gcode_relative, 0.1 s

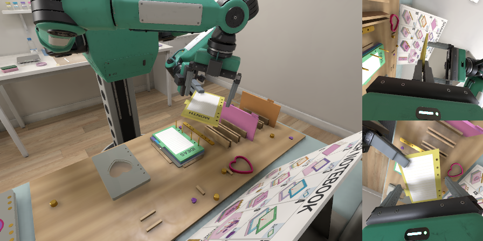R 645 14 205, -11 -12 -99, 80 58 -16, 110. L 579 42 185, 96 -26 -10, 13 12 98, 4. Base. Camera 996 -348 449, -67 50 -55, 60 80 0

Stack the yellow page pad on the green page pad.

T1 G91 G1 X-0.6 Y-0.3 Z-3.9 A-0.3 B0.0 C0.0 S110.0
T2 G91 G1 X0.0 Y0.0 Z0.0 A0.0 B0.0 C0.0 S0.0
